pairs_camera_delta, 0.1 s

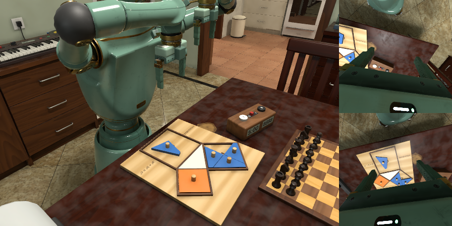R 7 -118 833, 1 84 54, 61 -43 66, 110. L 145 -307 1013, 1 84 54, 61 -43 66, 110. Base. Camera 592, -1 -84 -54

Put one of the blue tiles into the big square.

R: position x=+0 y=+3 z=+0 rotation rx=+0.0 ry=-0.4 rz=-0.2 grip=-40 | L: position x=+0 y=+0 z=+0 | base forward=+0 left=+0 turn_left=+0.0
